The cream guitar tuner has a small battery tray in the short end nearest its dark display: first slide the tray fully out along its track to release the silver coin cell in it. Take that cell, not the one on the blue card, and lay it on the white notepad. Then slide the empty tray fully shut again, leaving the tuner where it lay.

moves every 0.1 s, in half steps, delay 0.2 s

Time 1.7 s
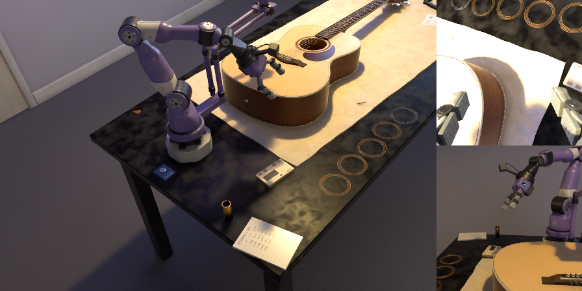C542 R518678506562578495463524410082

hold
R500502498502502500500
R500510488507512503500
R502522471514528510500
R498534452523546517500
R494548436529566520500
R486560423536582523500
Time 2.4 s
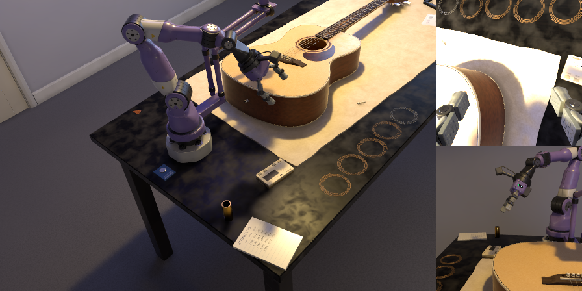C542 R518683500555583491444530423082

R476568415538594522500
R463574411538602524500
R454576412536608525500
R445576422532608523500
R441570433528602522500
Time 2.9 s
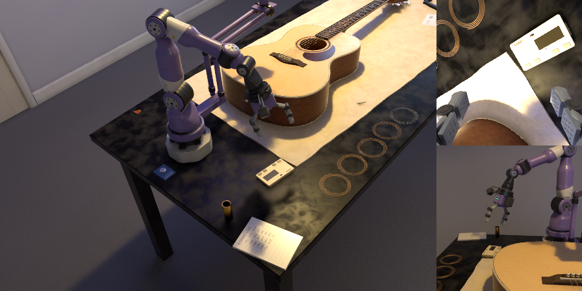C542 R509704475521597489405523519082

R441562447524590521500
R449550462517574518500
R461536474510554513500
R475522484506534509500
R489510494
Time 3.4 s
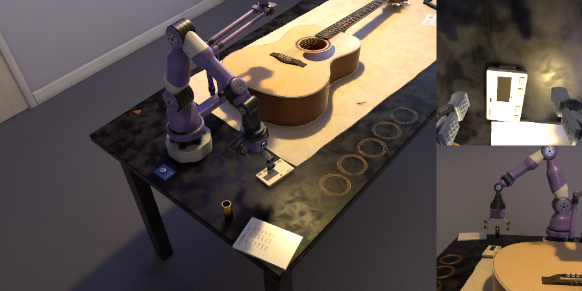C542 R496717464502600499436502577082

hold
R500500500500500500500
hold
R500500500500500500460
R504508499500498500460
R508520501500498500460
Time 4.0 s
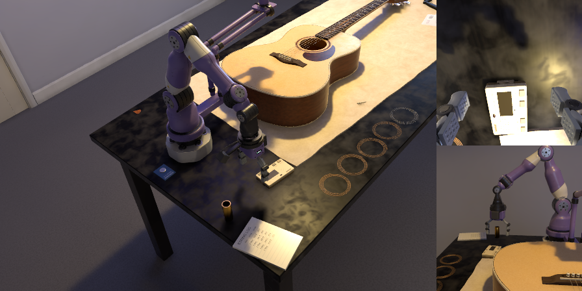C542 R495719463500600500441500581082

R510530500
R512534500500498498500
R510534500500498498464
R506530501
R505520503
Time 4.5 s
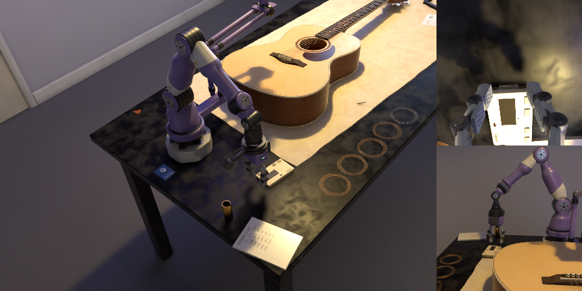C542 R497727463500600500440500580041

R503512504
R502506502
hold
hold
R500500500500500500483
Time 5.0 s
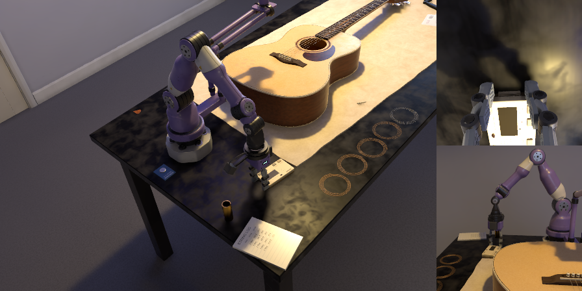C542 R498730463500600500440500580034

hold
hold
hold
hold
R500500500500500500490
hold
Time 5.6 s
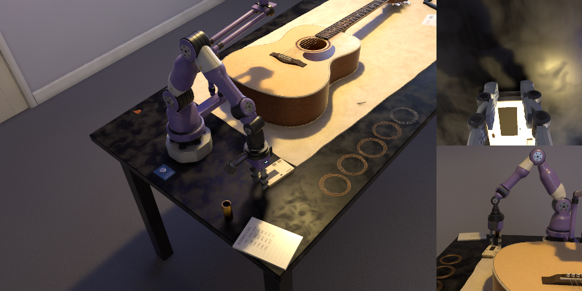C542 R498730463500600500440500580024

hold
R500502500495500505500
R500502500491500509500
R500504500490500514500
R500504500488500516500
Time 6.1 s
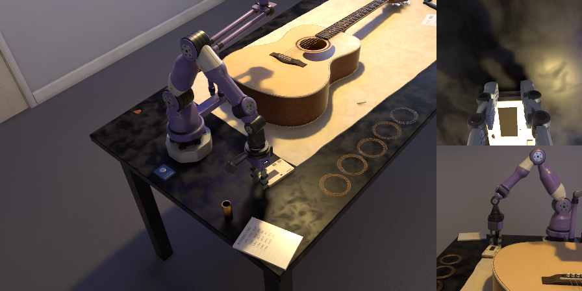C542 R498730463497600497440500580024

R498504498488500516500
R495502497490500514500
R491504493
R489504492
R486504490
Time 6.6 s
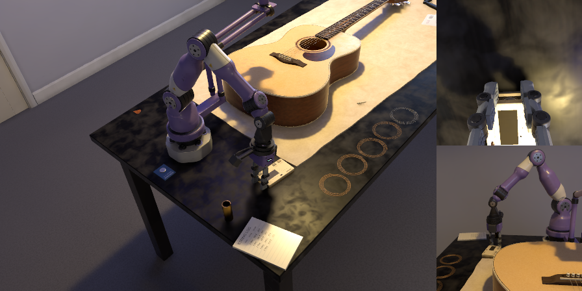C542 R497730463485598489440500580024

R486504490
R486504490
R489504492
R491504495
R493502495
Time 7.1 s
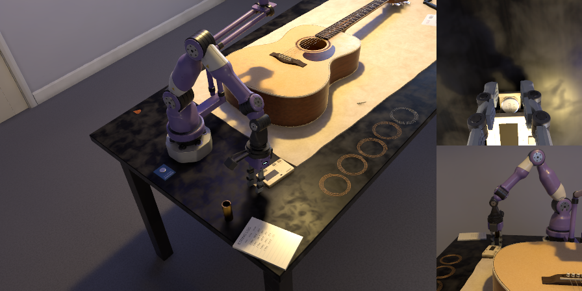C542 R494730460486598489440500580024

hold
R498500500
hold
R500500500
hold
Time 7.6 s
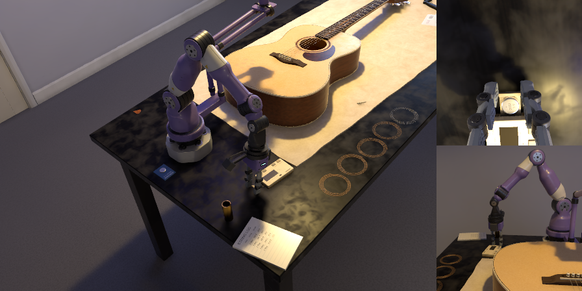C542 R493730460485598489440500580024

hold
R500500500500500500510
R500500500500500500506
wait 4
R502496502495500505500
R502490502488500514500
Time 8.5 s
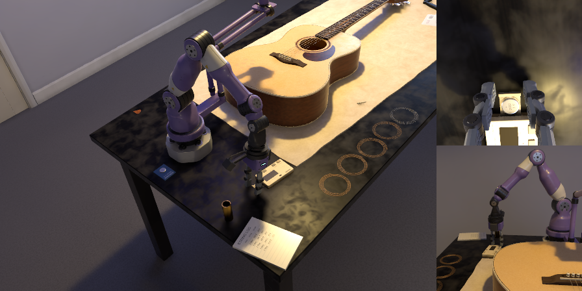C542 R493730460485598489440500580030

R505488503483500523500
R509490509482500525500
R514492510480500527491
R514496510478500528500
R511502508480500526500
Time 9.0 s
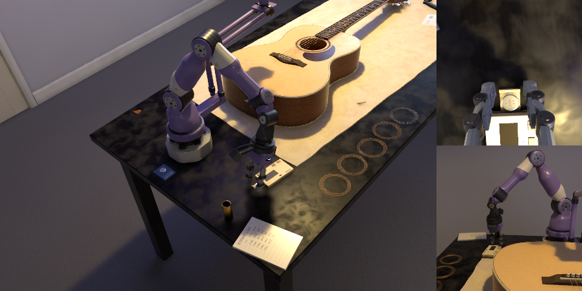C542 R494727461468592476440500580030

R509504507482500525500
R507504505485500519500
hold
R500500500498500502500
R500500500
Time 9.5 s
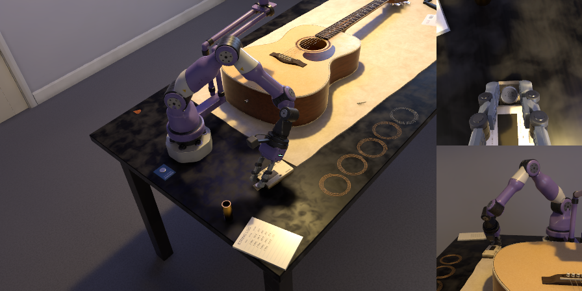C542 R497728463450578462440501580021

hold
R500502500
R500506500502500500500
R500508500
R500508500
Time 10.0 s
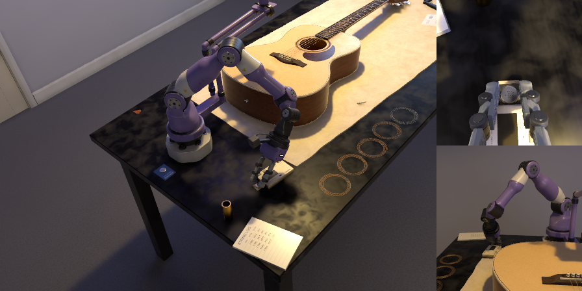C542 R497728463450578462440500580021

R500506500
R500506498
R500506500500500500497
hold
R500504500500500500495
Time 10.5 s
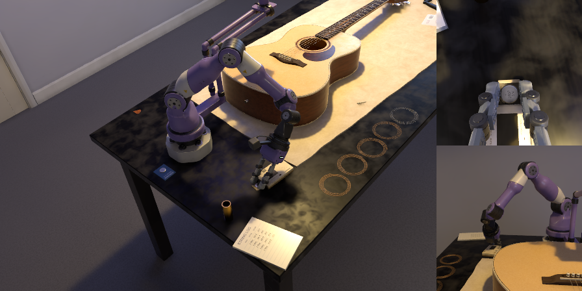C542 R497730463449578462440500580021

hold
hold
hold
hold
hold
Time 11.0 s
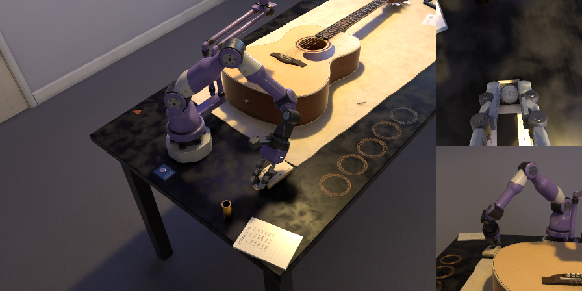C542 R497729463449577462440500580019

R500506500495500495500
R500506502490500489500
R500504502488498490500
R500504502490498489500
R498500500494500491500
R500498500499500492500
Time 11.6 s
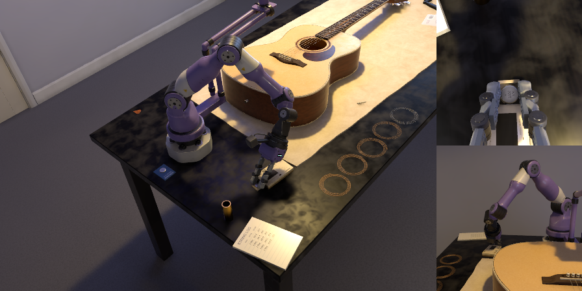C542 R497729463454577456440509580019

R500492498503500495500
R500486498510498496500
R500480498516498497500
R500480498520500501500
R499486496
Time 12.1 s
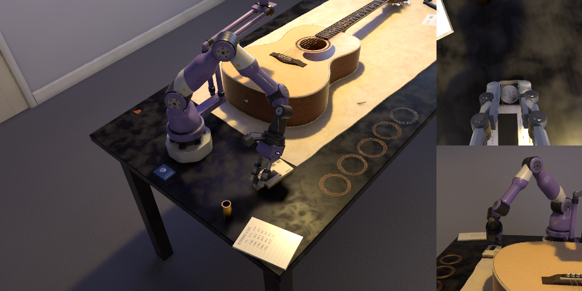C542 R497727463458581459440510579019

R500496498504500499500
hold
hold
R501488492
R499476482500498500500
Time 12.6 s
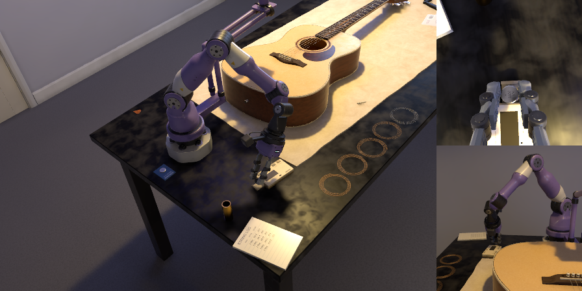C542 R497725463459584465440504580019

R502476471504492499500
R502484461508486499500
R505492453512478498500
R506498448514474498500
R503500445512470496500
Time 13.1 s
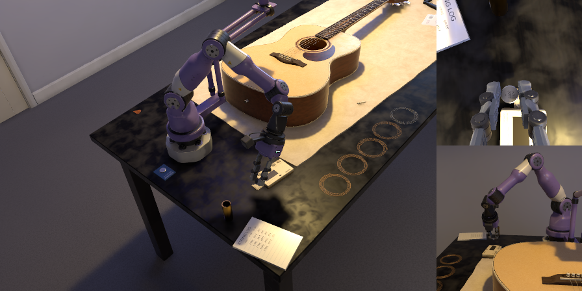C542 R497720455462586466434501575019

R501502443509468494500
R501502441509468494500
R498500439507468495500
R496500438503466495500
R494502438501468496500
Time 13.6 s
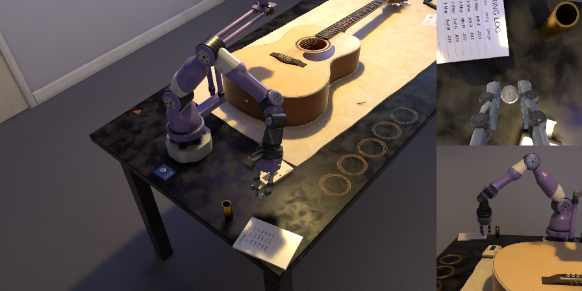C542 R497720440475591467415496553019

R491502443501472496500
R489502447499474496500
R492508451497480496500
R493516455498486498500
R495520466
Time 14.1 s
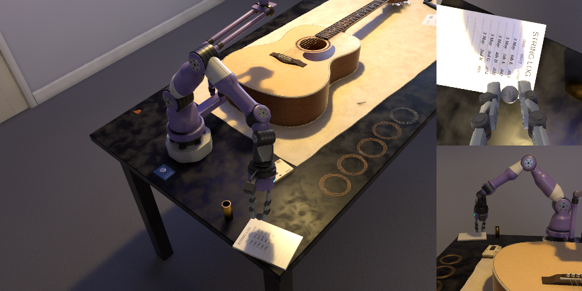C542 R495721422489592463404499527019

R497520480
R500514490
hold
hold
hold
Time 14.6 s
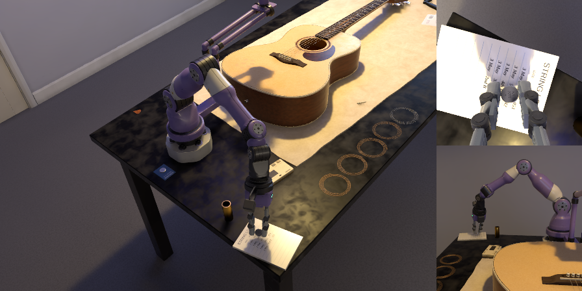C542 R494725417490592462403499524019

R500506500
R500512500500500498500
R500514502
R500512502500500500515
R500508500
hold
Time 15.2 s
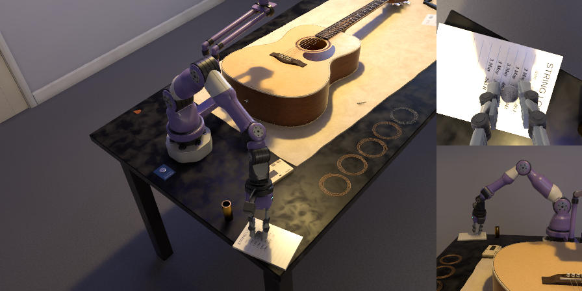C542 R494728417491592462403500524019

hold
hold
hold
R500488500
R501474504
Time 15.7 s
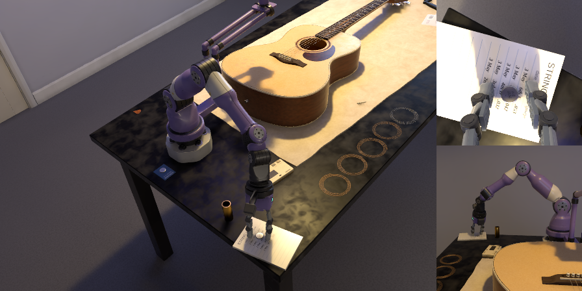C542 R494728417490592462403500524034

R499464516
R498462529502502498500
R500472540505512493500
R500484549510520488500
R500494551514526486500
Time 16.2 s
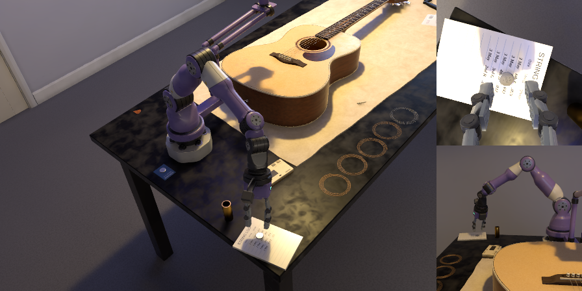C542 R494720423491593464404502528034

R500500551516528485500
R500504553516528487500
R498504553516530487500
R498504553518530489500
R496504553519530491500
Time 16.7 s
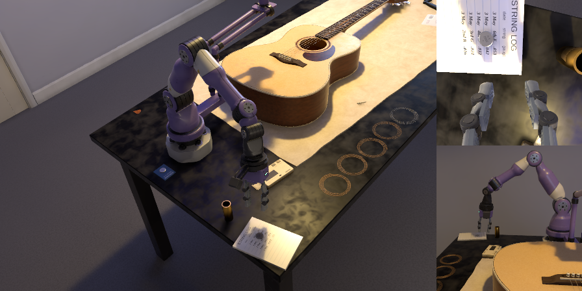C542 R494719437496597478415509552034

R494504554517530491500
R494504554517530493500
R496506549517526495500
R494508541514522498500
R494516537510516498500
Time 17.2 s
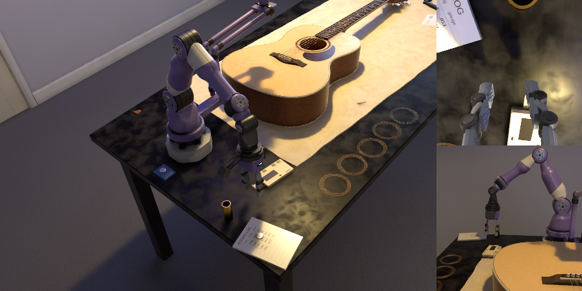C542 R493721453500600495435504576034

R497526533508512499500
R498530523
R498526514
R499516506
hold
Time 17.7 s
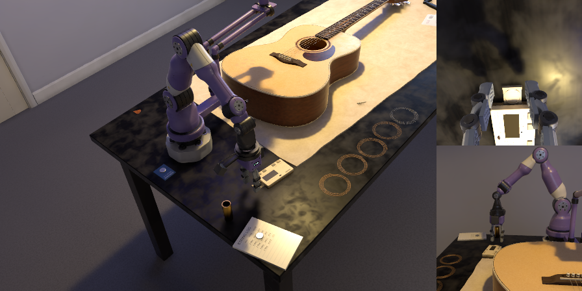C542 R492727459500600499440501580034

hold
hold
R500504500
R502510502502500500500
R502512502
R502510500
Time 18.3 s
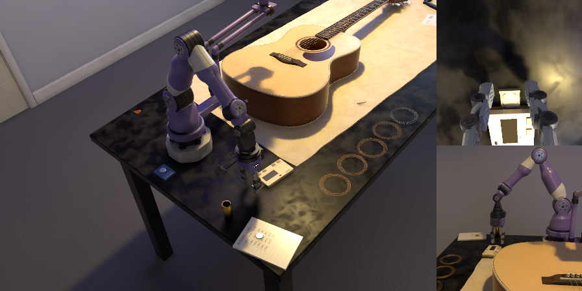C542 R492729459500600500440500580034

R500506500
hold
hold
R500500500500500500483
hold
hold
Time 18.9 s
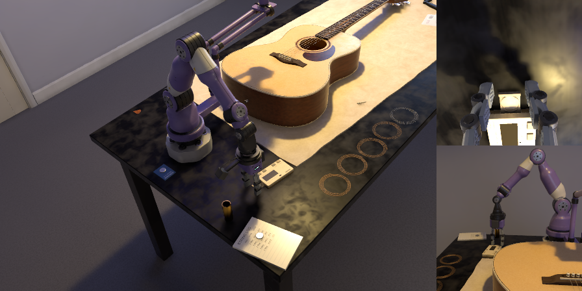C542 R492730459500600500440500580034

hold
hold
hold
hold
R500500500500500500490
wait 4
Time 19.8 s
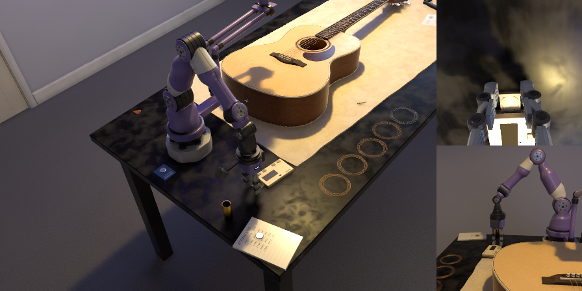C542 R492730459500600500440500580024

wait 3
R502502502
R505502503
R507502507
R511502508
R514502510
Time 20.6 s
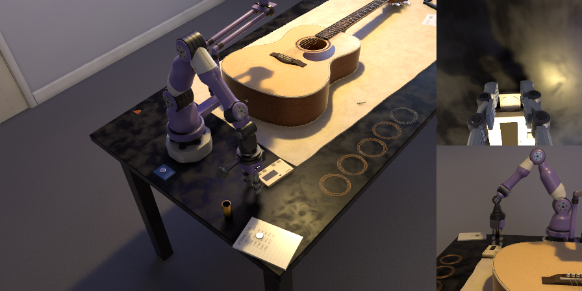C542 R493730460500600500440500580024

R514502510
R512502510
R511502508
R509502507
R507504505
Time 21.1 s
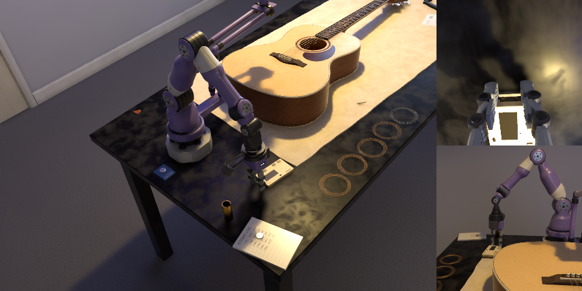C542 R496730463500600500440500580024

R505502503
hold
R500500500500500500510
R500500500500500500509
hold
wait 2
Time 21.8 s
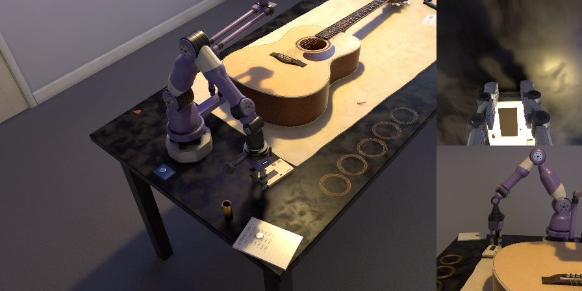C542 R497730463500600500440500580024

hold
hold
hold
R498492498
R493482495500500498540
R493474493495500495540
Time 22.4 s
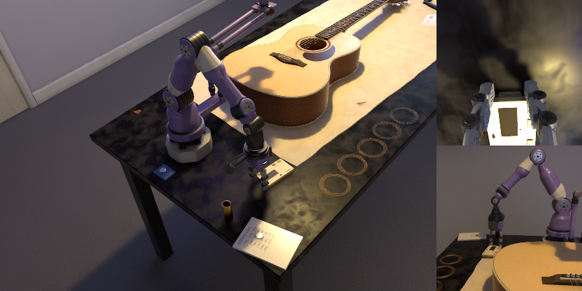C542 R497730463500600500440500580033

R495470493493500493540
R495466493491500491540
R495464493488500488540
R495466493488500488523
R495470495488500490500
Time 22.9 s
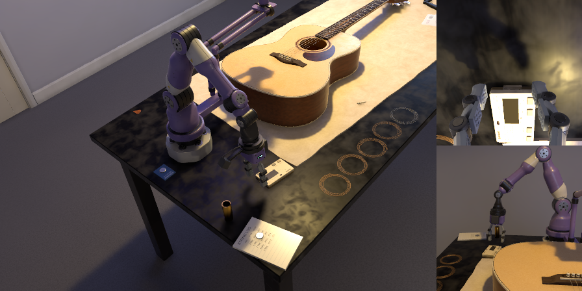C542 R496722461507600494441509580070

R495478497491500493500
R498484498495500495500
R500492498497500496500
hold
hold
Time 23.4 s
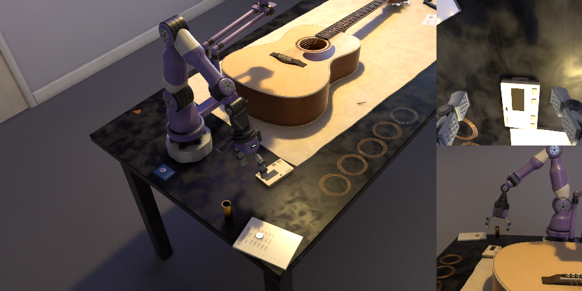C542 R495715460515598485442520579082

hold
hold
hold
hold
hold
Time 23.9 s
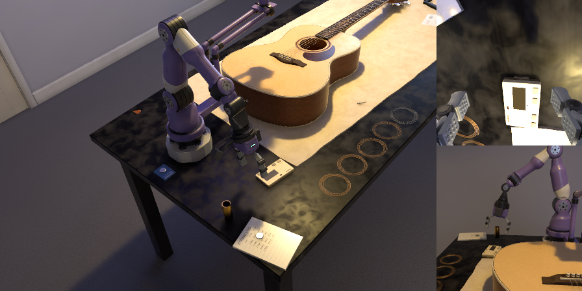C542 R495715460515598485442521579082

hold
hold
hold
hold
hold
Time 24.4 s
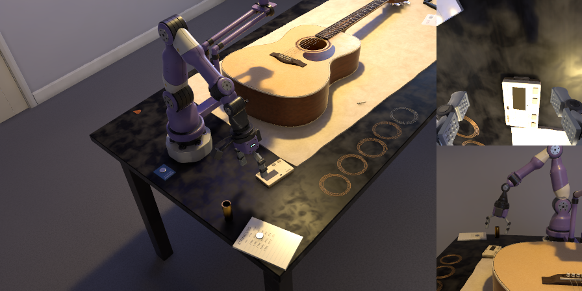C542 R495715460515598485442521579082

done
